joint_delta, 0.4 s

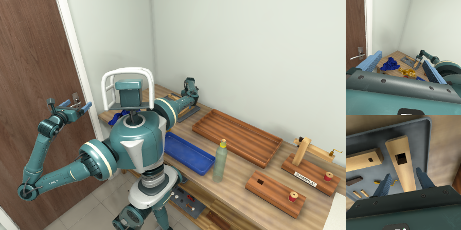R joints 6 76 2 39 -98 91 44, 258 -732 877, 1 17 -98, -100 6 0, 66. L joints 55 45 2 143 -83 67 25, 303 103 1326, 41 -91 -7, -91 -41 6, 110. Torso joints 418. Base. Camera -627 519 1944, 51 -61 -61, -78 -63 -1

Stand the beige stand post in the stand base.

R484485499494502474487500 L500500501500500500500500 B500500500
